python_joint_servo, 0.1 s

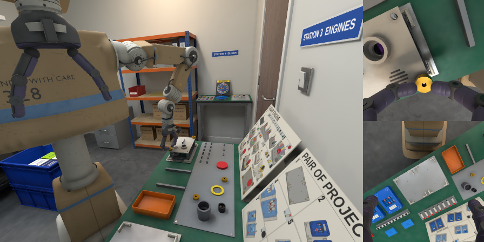R joints 134 -11 -91 85 -84 43 98, 284 10 1228, 0 0 -100, 0 100 0, 126, tips 0 -74 146, 0 74 147. L joints -21 93 -70 133 1 -40 -168, 22 420 846, 0 -1 -100, 21 -98 1, 17, tips 0 18 131, 0 -16 131. Torso joints 605. Base. Camera 674 -28 1287, -72 60 -34, 66 75 -7
right.servo_j([2.335, -0.185, -1.587, 1.482, -1.465, 0.757, 1.702])
right.gripper.move(0.126)
right.move_thumb(0.000, -0.074, 0.146)
right.move_index(0.000, 0.074, 0.147)
left.servo_j([-0.365, 1.627, -1.218, 2.329, 0.022, -0.701, -2.929])
left.gripper.move(0.017)
left.move_thumb(0.000, 0.018, 0.131)
left.move_index(0.000, -0.016, 0.131)
torso.move(0.605)
base.move(0.000, 0.000, 0.000)

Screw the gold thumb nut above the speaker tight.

left.servo_j([-0.365, 1.628, -1.218, 2.326, 0.025, -0.698, -2.926])
left.gripper.move(0.002)
left.move_thumb(0.000, 0.005, 0.122)
left.move_index(0.000, 0.005, 0.119)
